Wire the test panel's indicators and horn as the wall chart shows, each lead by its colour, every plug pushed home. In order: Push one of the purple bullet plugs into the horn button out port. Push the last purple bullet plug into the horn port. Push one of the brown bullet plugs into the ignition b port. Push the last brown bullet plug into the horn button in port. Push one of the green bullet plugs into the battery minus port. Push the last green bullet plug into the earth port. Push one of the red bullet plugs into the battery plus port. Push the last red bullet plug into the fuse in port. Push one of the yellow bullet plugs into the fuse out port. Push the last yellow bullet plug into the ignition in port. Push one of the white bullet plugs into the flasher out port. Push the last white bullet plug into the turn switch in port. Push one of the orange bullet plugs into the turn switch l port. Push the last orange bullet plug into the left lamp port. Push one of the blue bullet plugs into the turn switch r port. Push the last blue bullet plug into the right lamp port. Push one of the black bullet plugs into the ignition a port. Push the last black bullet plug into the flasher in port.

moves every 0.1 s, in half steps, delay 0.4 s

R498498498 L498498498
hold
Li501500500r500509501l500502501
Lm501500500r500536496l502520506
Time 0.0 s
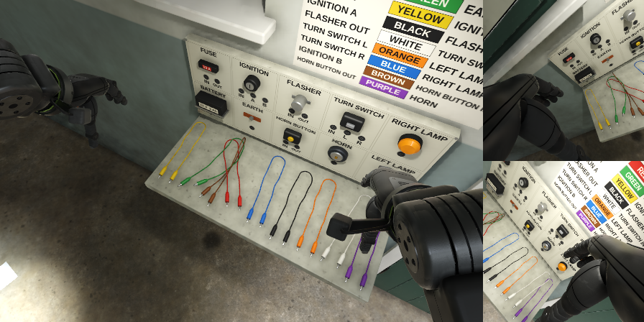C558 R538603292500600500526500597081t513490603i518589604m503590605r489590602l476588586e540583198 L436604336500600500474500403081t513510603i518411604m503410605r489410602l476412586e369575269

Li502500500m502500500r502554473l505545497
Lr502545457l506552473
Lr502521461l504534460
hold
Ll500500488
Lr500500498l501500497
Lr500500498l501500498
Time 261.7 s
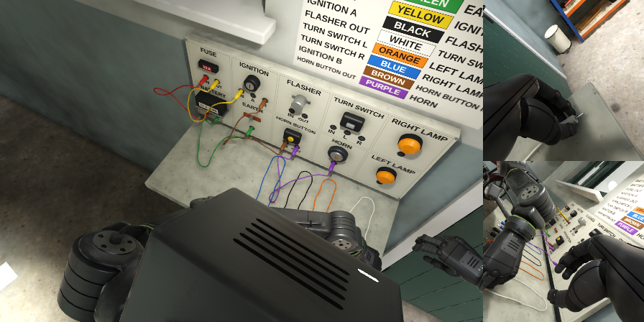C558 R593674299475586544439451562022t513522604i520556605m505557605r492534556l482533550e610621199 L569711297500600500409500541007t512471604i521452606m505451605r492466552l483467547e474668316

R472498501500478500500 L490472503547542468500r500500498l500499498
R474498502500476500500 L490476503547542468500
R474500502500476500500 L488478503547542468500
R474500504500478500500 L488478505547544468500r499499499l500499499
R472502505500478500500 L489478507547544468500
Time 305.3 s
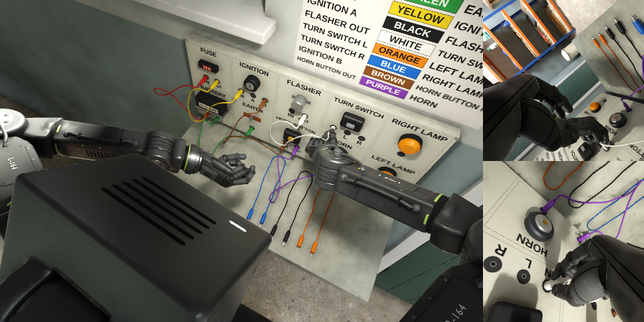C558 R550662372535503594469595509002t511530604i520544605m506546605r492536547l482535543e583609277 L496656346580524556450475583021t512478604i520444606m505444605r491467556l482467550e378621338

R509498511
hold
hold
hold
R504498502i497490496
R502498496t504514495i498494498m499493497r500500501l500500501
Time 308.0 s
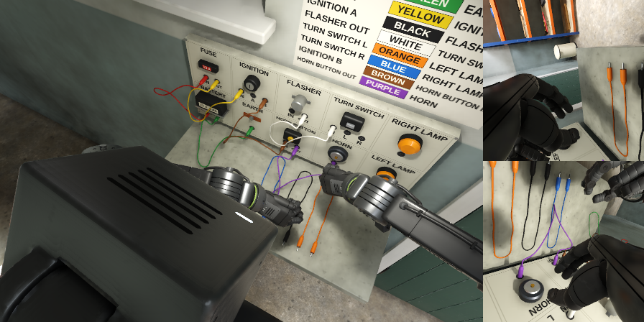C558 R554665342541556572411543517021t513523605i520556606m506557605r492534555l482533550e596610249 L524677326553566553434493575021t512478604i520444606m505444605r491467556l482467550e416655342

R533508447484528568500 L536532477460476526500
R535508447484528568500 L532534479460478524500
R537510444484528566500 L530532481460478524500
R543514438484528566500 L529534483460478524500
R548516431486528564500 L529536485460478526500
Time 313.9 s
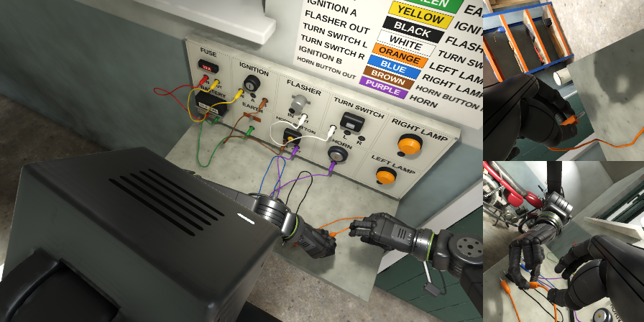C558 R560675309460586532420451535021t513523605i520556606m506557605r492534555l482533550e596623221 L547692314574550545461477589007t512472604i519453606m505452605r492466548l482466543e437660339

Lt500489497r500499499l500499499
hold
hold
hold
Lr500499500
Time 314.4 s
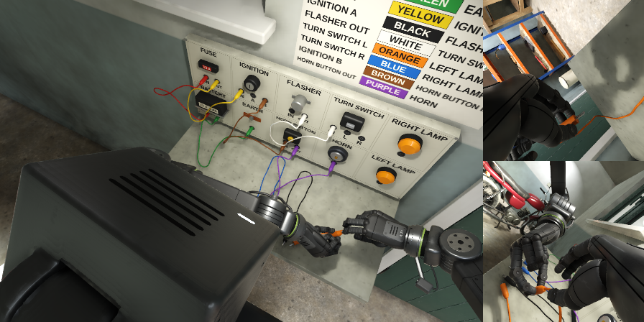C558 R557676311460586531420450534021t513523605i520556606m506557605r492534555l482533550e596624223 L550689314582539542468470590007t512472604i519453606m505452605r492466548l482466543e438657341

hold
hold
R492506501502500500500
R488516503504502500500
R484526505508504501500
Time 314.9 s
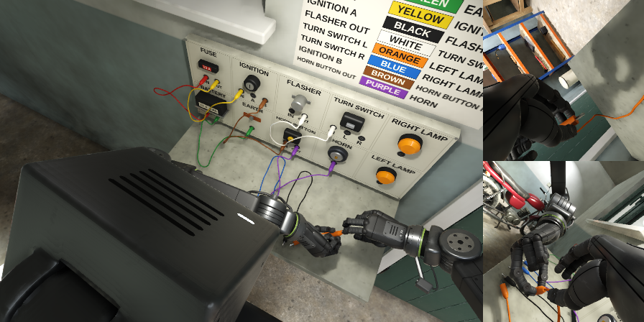C558 R557676311460586531420450534021t513523605i520556606m506557605r492534555l482533550e596624223 L550689314582539542468470590007t512473604i519453605m505452605r492465547l482465543e438657341

R483532508510506501500
R481534510508506501500e492534505
R481534510e493534507
R483528510e493532509
R487520507502500500500e495522509
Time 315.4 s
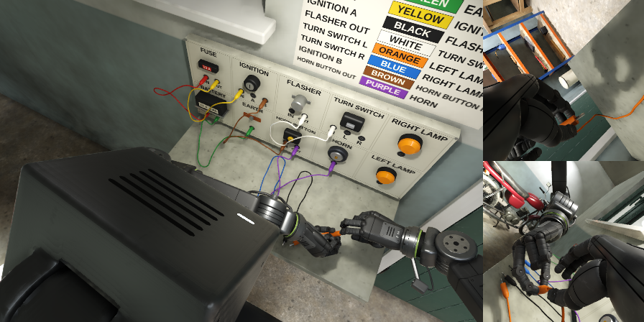C558 R556677311460586532420450533021t513523605i520556606m506557605r492534555l482533550e596625223 L550689314582539542468470590007t511473604i519453605m505452605r492464547l482465543e438657341

Re496514504
hold
hold
Rt500503500i500496500m500497500
Rt500506500i500494500m500495500
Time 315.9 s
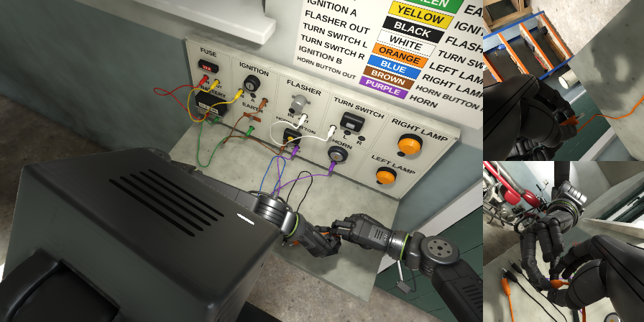C558 R553685314460584537422448533021t513523605i520556606m506557605r492534555l482533550e595631224 L550689314582539542468470590007t511473604i519453605m505452605r492464547l482465543e438657341

R496500500i500494500
Rt500506500i500494500m500495500
R496500500t500507499i500494499m500495500
Rt500508499i500494499m500495500
Rt501508499i500494500m500495500 Lt502487496m500503499
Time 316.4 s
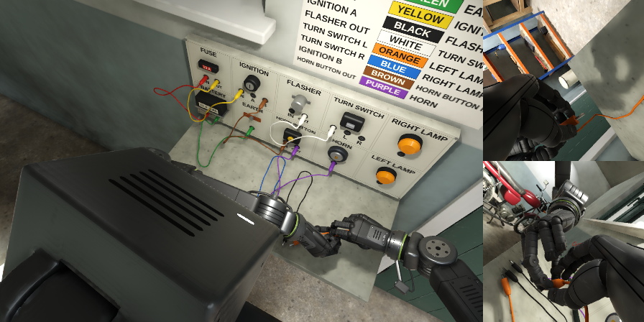C558 R553685314460584537422448533017t513524605i520553606m506554605r492534555l482533550e595632224 L550689314582539542468470590007t512473604i519453605m505452605r492464547l482465543e438657341

Rt501508499i499500500m499500500
Rt501507498i499499499m500498499
Rt502512496i499497497m499496497r500500499l500500499
Rt502516494i499494497m500493496r500500497l500500498
Ri499493498
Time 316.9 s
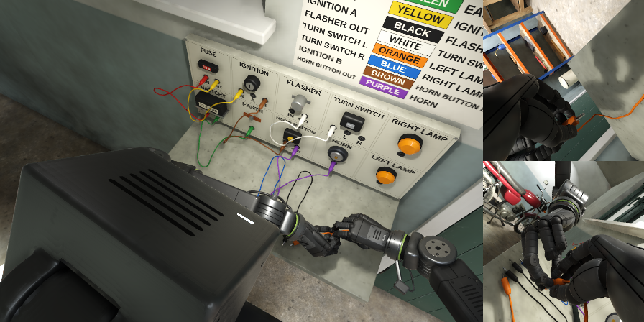C558 R553685314460584537422448533007t512528605i520546605m506548606r492534555l482533550e595632224 L549689314582539542468470590007t511473604i519454605m505453604r492464547l482465543e438657341

Rl500500498
Rm499494498r500500498l500500498
Rr500500498
Rr500500498l501500498
hold
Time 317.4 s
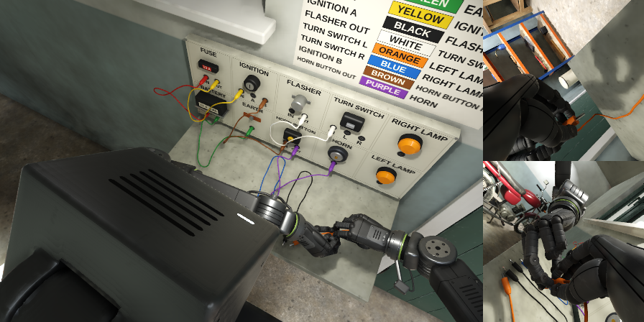C558 R553685314460584537421448533005t511530605i520546605m505547605r492534553l482533549e595632224 L549689314582539542468470590007t512473604i519454605m505453604r492464547l482465543e438657341

Ri498494497r500500498l500501498
hold
hold
Rt503515495r500501498l500501498 Lt501493498i500503499m500501500
Lt501500500i500500501m500501500
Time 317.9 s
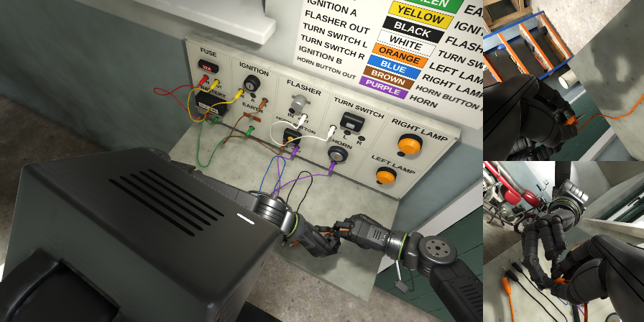C558 R553685314460584537421448533004t511530605i520545605m505547605r492534550l483533545e595632224 L549689314582539542468470590007t512473604i519454605m505453605r492464547l482465543e438657341

Lt500501500i500499500m500499500
Lt500501500i500498500m500498500
Rr499501500 Lt500501500i500497499m500497500
Lt500502500i500497500m500496501
Lt500505500i500492500m500491501r500500502l500501503
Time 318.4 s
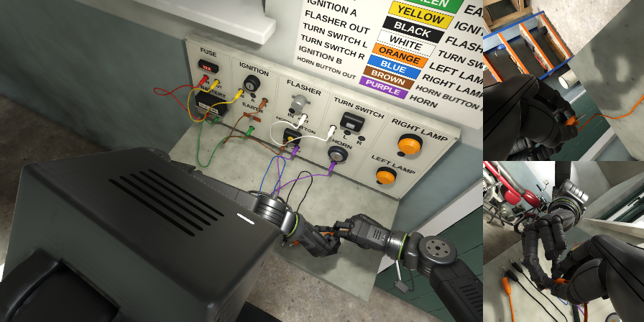C558 R553685314460584537421448533004t511530605i520545605m505547605r492534548l482535543e595632224 L549689314582539542468470590008t512474605i520453606m505453605r492464547l482465543e438657341

Lt501505500m500491501r500501503
Lt501502500m500494500r500502504l501502505
Lt501498500m500499500r500501505l500500503
Ll500500503
Ll500500501
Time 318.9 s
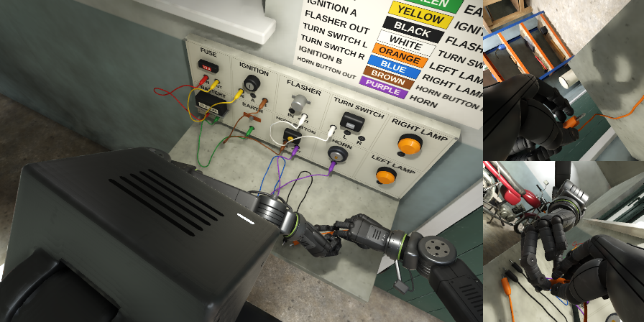C558 R552685314460584537422448533004t511530605i520546605m505547605r491535547l482535543e595632224 L550689314582539542468470590016t512477605i519449606m505448605r492464548l482465543e438657341

L494498497r500500502l500500501
L485494493l500500501
L479490490
L471486487l501501501
R500498498 L467492491498498502500
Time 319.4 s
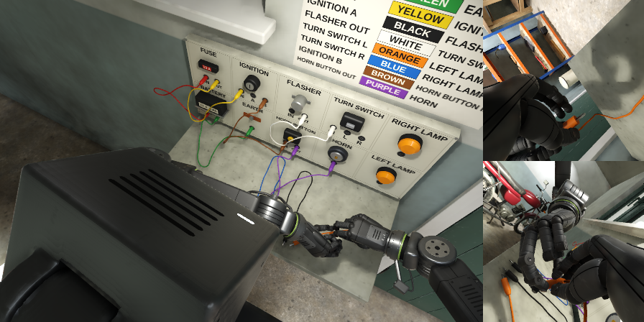C558 R552685314460584537422447533004t512530605i520546605m505547605r491535547l482535543e595632224 L550689314582539542468470590021t513478605i519444606m505444605r492466554l482467548e438657341

R506496495 L462504501493498511500
R509494491500504498500t502513495r500501499 L461516510484494524500
R513494489498508498500 L463522517471490539500
R515494489496514500500 L468522519463488552500
R515494489496516500500 L471518517459486560500
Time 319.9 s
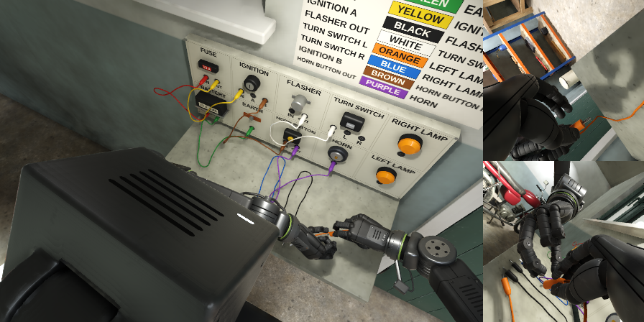C558 R553685314460584537422447533004t512530605i520546605m505547605r491535547l482535543e595632224 L546687312581540542468470590021t513477605i519444606m505444605r492466555l482467550e435658341

R513494491496518500500 L477518516457486562500
R511494491496518498500 L479516514456486564500
R509492491496516500500 L483516514456486564500
R511494491496516500500 L487516513455484562500
R509494491496516500500 L489516511459486560500
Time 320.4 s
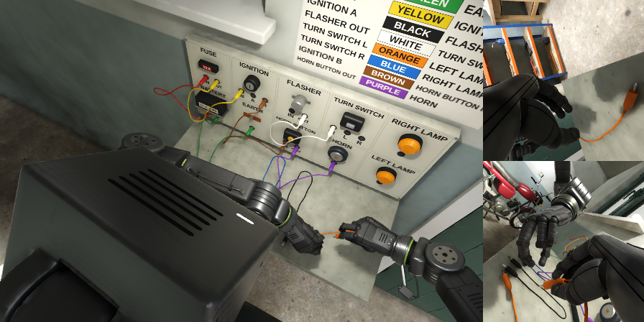C558 R556684312463584539424448540004t512530604i520546605m505547605r491536547l482535543e595630221 L537693315560572535469481593021t513477605i519444606m505444605r492466555l482467550e436650346

R511494491496516498500 L491518509461486554500
R509494491496512498500 L493520507470490545500
R509494491498508500500 L492524505479492530500
L492522505488496517500
R502498496500502500500t501513496i499493497m500494497
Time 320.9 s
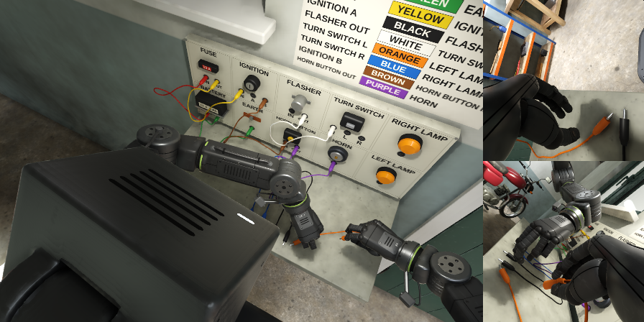C558 R559684310468586540430450551004t512530604i520546605m505547605r491536547l482535543e595628216 L533698318518598512464495593021t513477605i519444606m505444605r492466555l482467550e446644348

L496506500
hold
hold
hold
hold
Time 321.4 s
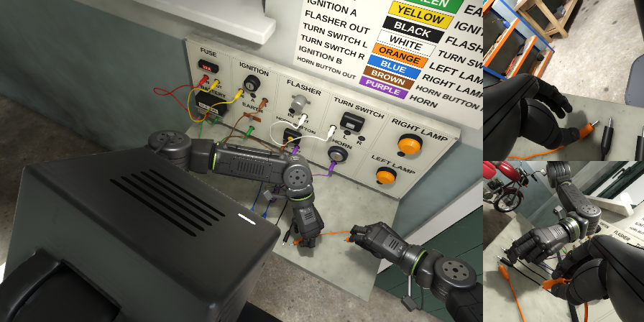C558 R561683309470586541432451555004t511530604i520546605m505547605r491536547l482535543e595626213 L532702318500600499460501592021t513477605i519444606m505444605r492466555l482467550e452646345

hold
hold
hold
R488496505 L485494507
R477494510500498500500 L469488515500502500500
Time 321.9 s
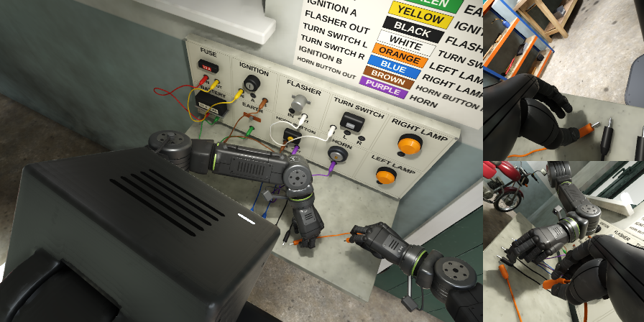C558 R561683309470586541432451555003t511530605i520545605m505547605r491536547l482535543e595626213 L532703318500600499460501592021t513477605i519444606m505444605r492466555l482467550e452646345

R462490520500492500500 L444480529500506500500
R450488527500488500500 L427478539500512500500
R446488529500484500500 L421486541500516500500e442480523
R450488527500484500500 L427500537500520500500e456474522
R462492520 L448514527e473480514
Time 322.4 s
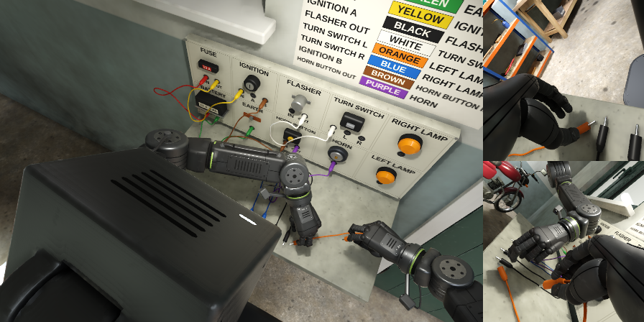C558 R560683310470586541432451555003t511530605i520545605m505547605r491536547l482535543e595626214 L530702319500600500461500592021t513477605i519444606m505444605r492466555l482467550e450646346

R473494512500494500500 L469520515500510502500
R483496508 L486516505
hold
hold
hold
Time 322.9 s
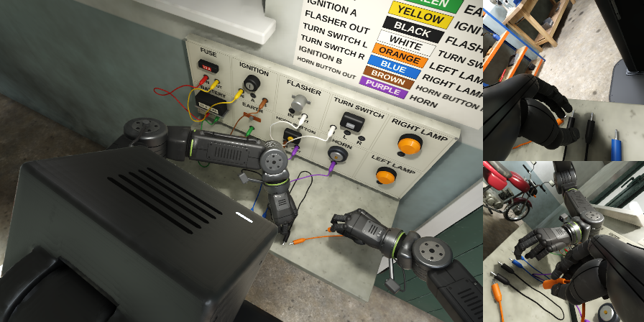C558 R550681315466586537427451548003t511530605i520545605m505547605r491536547l482535543e595629221 L515701327501600500471500596021t513477605i519444606m505444605r492466555l482467550e439642350

hold
R498498498
hold
B500492500
B499478500
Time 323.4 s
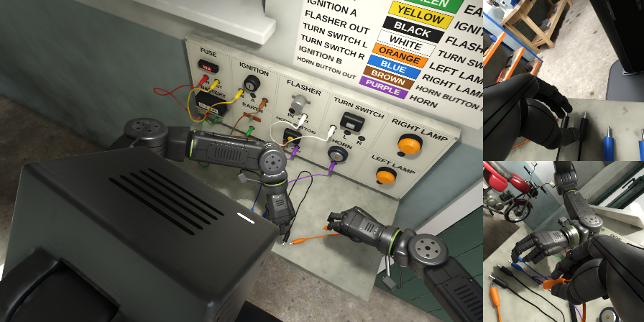C558 R548680316466586537427451547003t511530605i520545605m505547605r491536547l482535543e595629223 L515703328500600500472500596021t513477605i519444606m505444605r492466555l482467550e439642350

B499465500
B499459499
B499461499
B499472499
Rt503513496
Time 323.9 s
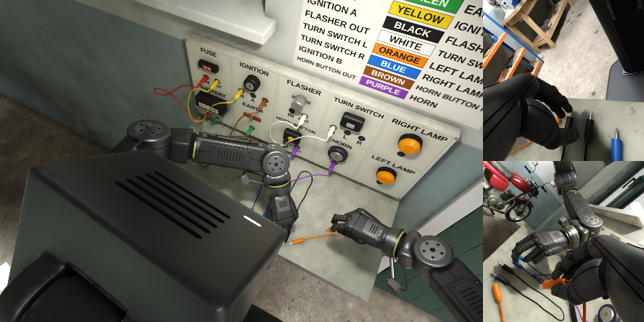C558 R552680314466587537426451547003t511530605i520545605m505547605r491536547l482535543e599629221 L518703326500600499472501596021t513477605i519444606m505444605r492466555l482467550e443642348

hold
hold
hold
Ri497493497
hold
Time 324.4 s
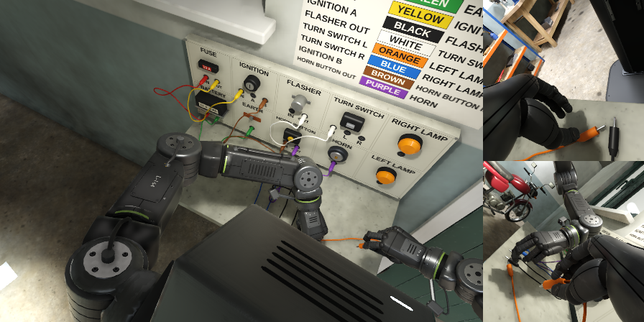C558 R567681305465586537427450547004t511530605i520545605m505547605r491536547l482535543e613629212 L533703317499600500473500596021t513477605i519444606m505444605r492466555l482467550e456642340

hold
hold
hold
hold
L498500498
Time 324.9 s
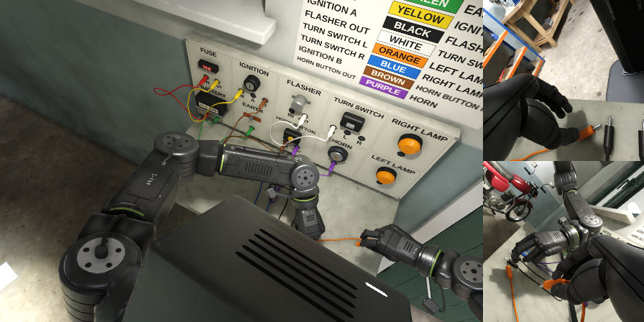C558 R566680306466586537427450547004t511530605i519545605m505547605r491536547l482535543e612629212 L532703317499600500472500596021t513477605i519444606m505444605r492466555l482467550e456642340

L498508500500504500500
L494518503500508500500
L492530505500518500500e520504494
L492536505500524498500e528498495
L494540505500520498500e530500495
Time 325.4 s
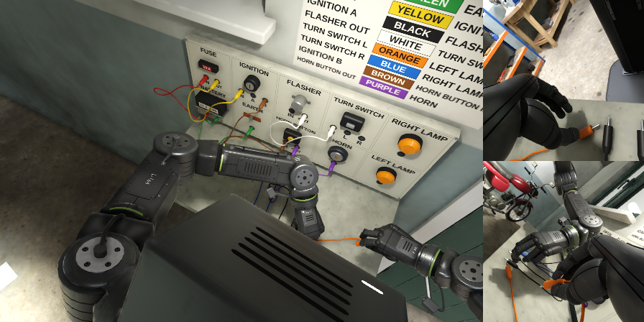C558 R566680306466586537427451547004t511530605i519545605m505547605r491536547l482535543e612629212 L532703318500600500473500596021t513477605i519444606m505444605r492466555l482467550e456642340

L496540502502512498500
L496534500
Rt501514495 L496524500502502500500t500496500i500504500m500503500
L498514498t500494500i500506500m500505500
L498508498t500494500m500505500
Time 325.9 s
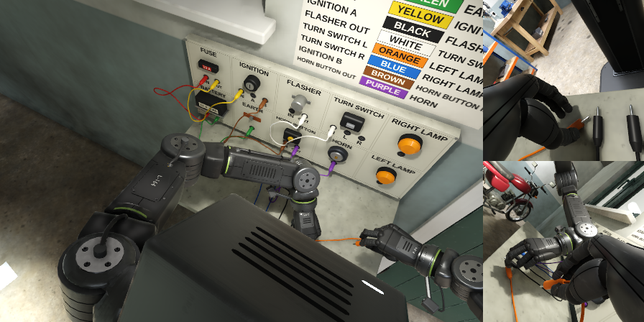C558 R566680306466586537427451547004t511530605i519545605m505547605r491536547l482535543e612629212 L531710319500600499485501599021t513477605i519444606m505444605r492466555l482467550e460643340

L498504498t500494500i500506500m500505500
Lt500494500i500506500m500505500
Lt500493500i500506500m500505500
Lt500495498i500503499m500501499
Lt500490497i499504498m499503498
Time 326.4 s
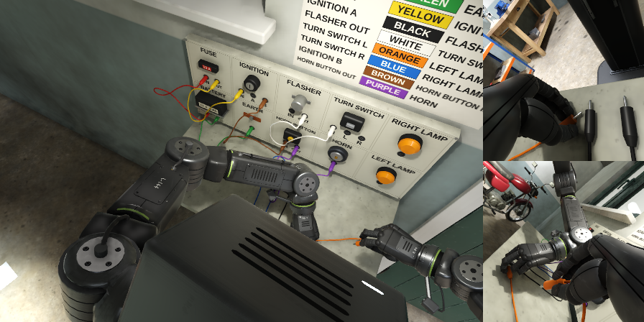C558 R566680306466586537427451547004t511530605i519545605m505547605r491536547l482535543e612629212 L531714319500600500486500599012t513473605i520449606m505448605r492466555l482467550e462644338

Lt501485494i499506497m499505497r500500497l500500498
Ri499493498 L498494498t501484494i499507497m499506497
L498484498498498500500t501483494l501500498
L498462498498492500500t501485495i498508497m500507497r500500498l501500498
L496444498500480500500r500500498
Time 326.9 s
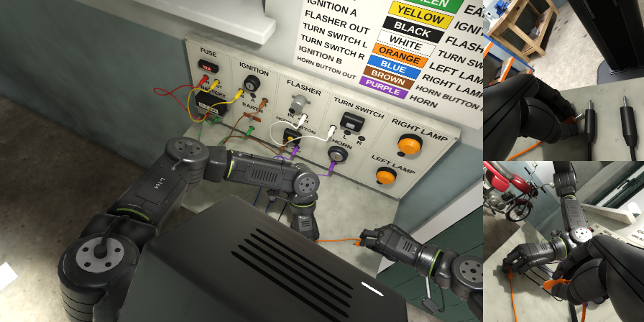C558 R565680306466586537427451547004t510530605i519545605m505547605r491536547l482535543e612629212 L531714319500600501486499599008t513472605i520452606m505451605r492466555l482467550e462644338

L496436498500462500500r500500498l500500498
L496438500500446500500
L496442498498436498500r500500498l500500498e442470519
L496442498500436498500e441468517
R494496503 L492440505503454494500e447466515
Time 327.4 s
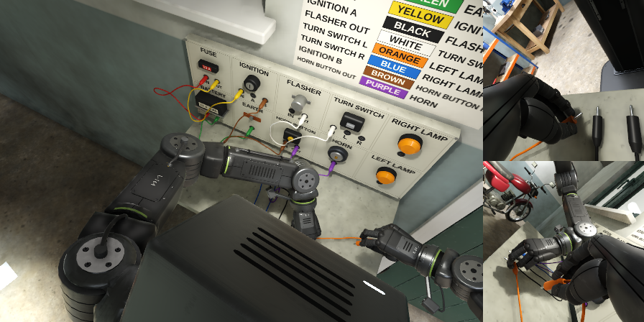C558 R566680306466586537427451547004t511530605i519545605m505547605r491536547l482535543e612629212 L531708319500600500479500598007t513471605i520452606m505451605r492466551l483467546e460642340

R491494507 L487438509509478487500t502485495r499499498l500499499e453468512
R487488513500498500500 L481434516522498474500e441466509
R482486520500496500500 L478432518535508461500e428464507
R480482524500494498500 L475434516544512452500
R478482524500492498500 L475438514547512447500
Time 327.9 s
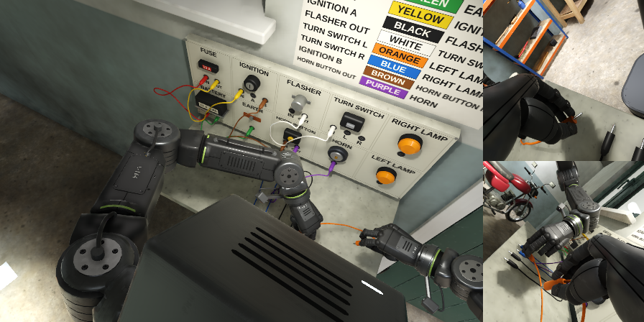C558 R565680306466586537427451547004t511530605i519545605m505547605r491536547l482535543e612629212 L530695319501600502443499582007t513471605i520452606m505451605r492466549l483467544e448636344

R478482524500492498500 L475442512549514445500
R478484524500492500500 L477444514549514445500
R478484524500492500500 L479446514551514445500
R478482524502492500500 L479446514551512445500
R478482524502492500500 L479446514551512445500
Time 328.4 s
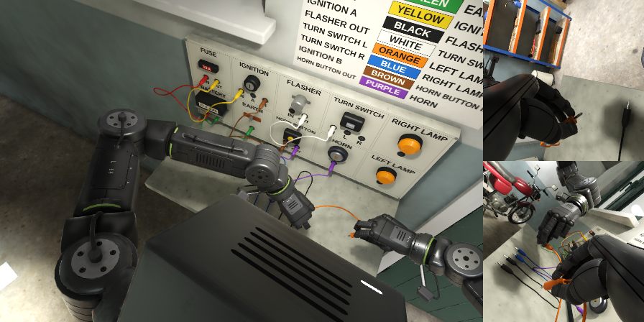C558 R562677311465587536425451545004t510530605i519545605m505547605r491536547l482535543e612630217 L527681324531591528446493584007t513471605i520452606m505451605r491465548l482466544e432629345

R480482524500492500500t503513496i499493497 L479446516549514447500
R482484522500494500500 L480444518546512450500
R484486520 L482444520540510456500
R487490515 L484446518529508469500
R491492511 L487454515518504480500
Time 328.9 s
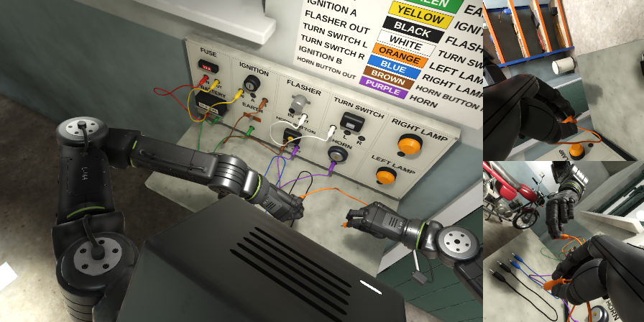C558 R557674316463586534422451540004t510530605i519545605m505547605r491536547l482535543e612631224 L524669328565556551449483584007t513471605i520452606m505451605r491465548l482466544e414628339

R494494505 L493470509
L496484504
R498498498
R498498498500498500500
hold
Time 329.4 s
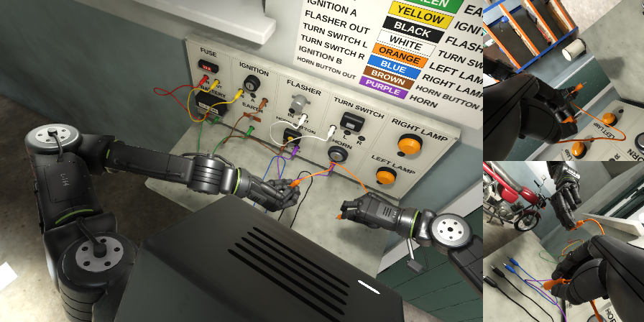C558 R555672320462587533422451538004t511530605i519545605m505547605r491536547l482535543e612631229 L521657332579526556449476583007t513471605i520452606m505451605r491465548l482466544e403627333

hold
hold
hold
R500500498
R502500496 L502500496
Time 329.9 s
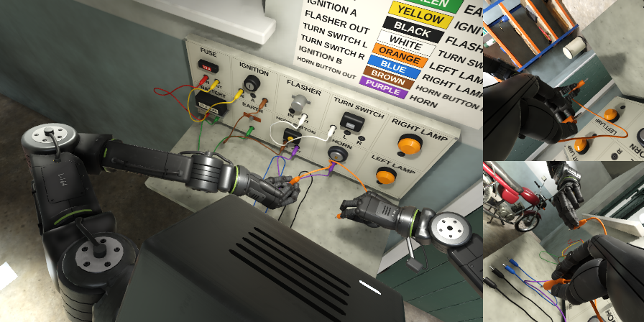C558 R554671320462587532421451538004t511530605i519545605m505547605r491536547l482535543e612631230 L521656332579524556449476583007t513471605i520452606m505451605r491465548l482466544e402626333

hold
hold
hold
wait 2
B500504500
B500516500
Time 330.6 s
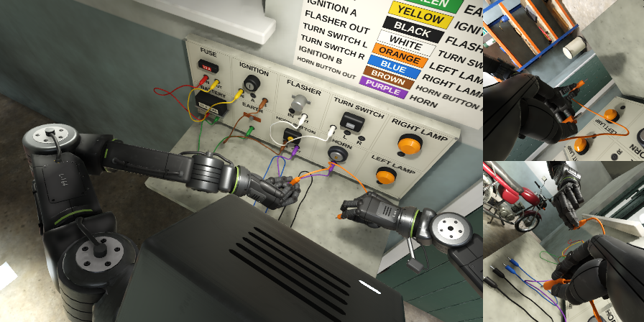C558 R555671320462587532421451538004t511530605i519545605m505547605r491536547l482535543e612631230 L521656332579524556449476583007t513471605i520452606m505451605r491465548l482466544e402626333

L496500498 B500531499
R488498503500500498500 B500541499
B501541500
B501532500
B500516500
R515500491i498492496
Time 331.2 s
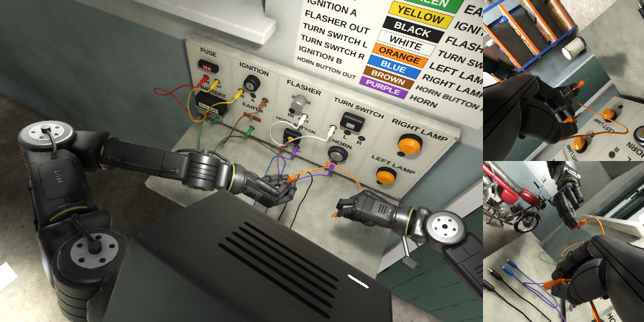C558 R551672322461586533422450538004t511530605i519545605m505547605r491536547l482535543e606631233 L517656334579525556449475582007t513471605i520452606m505451605r491465548l482466544e397626336

hold
hold
hold
hold
hold
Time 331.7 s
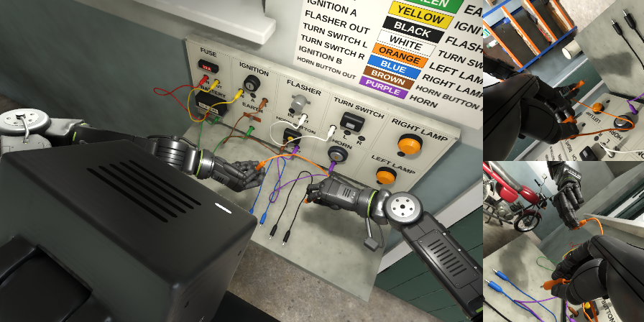C558 R537671330462587532421452538004t511530605i519545605m505547605r491536547l482535543e594631239 L503656342579524556449476583007t513471605i520452606m505451605r491465548l482466544e386627343

hold
hold
hold
hold
hold
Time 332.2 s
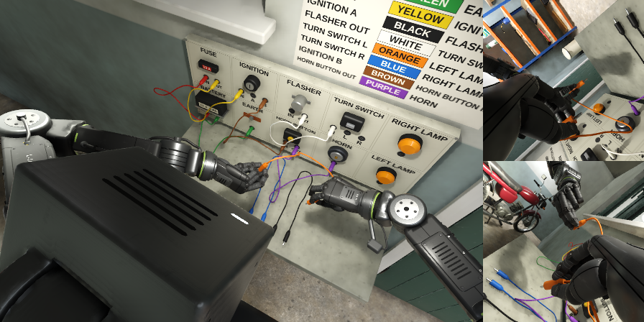C558 R537671330462587532421451538004t511530605i519545605m505547605r491536547l482535543e595631239 L504656342579524556449476583007t513471605i520452606m505451605r491465548l482466544e386626342

hold
hold
hold
hold
hold
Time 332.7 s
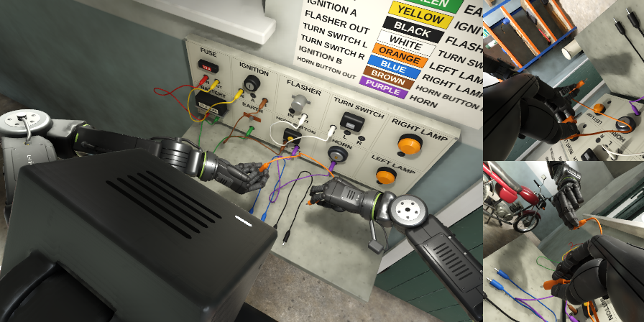C558 R538671329462587532421451538004t511530605i519545605m505547605r491536547l482535543e595631239 L504656342579524556449476583007t513471605i520452606m505451605r491465548l482466544e386626342

R505490510503498492500
R510482519509494483500
R511478527517488466500
R509478527524484452500
R506480524529480441500
R506482520530478437500i499493497
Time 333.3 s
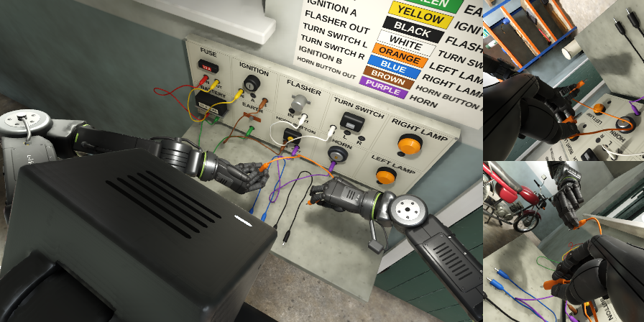C558 R538671329463587533421452537004t511530605i519545605m505547605r491536547l482535543e595630239 L504656342579524556449476583007t513471605i520452606m505451605r491465548l482466544e386626342

R508484517530478435500e503452528
R506486518530478435500
R508488517530478435500 Li498509496r500499499l500499499
R508488519530478435500
R508490519530478435500
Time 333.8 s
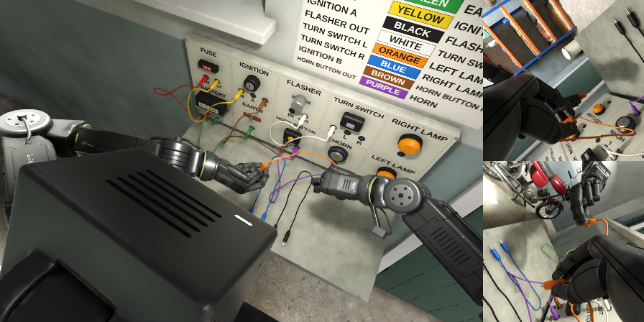C558 R541668335488589544405476521004t511530605i519545605m505547605r491536547l482535543e595624245 L504656342579524556449476583007t513471605i520452606m505451605r491465548l482466544e386626342

R508490519530478435500
R510492519530478435500
R510492521530478435500
R510494521532478435500
R512496523532478435500
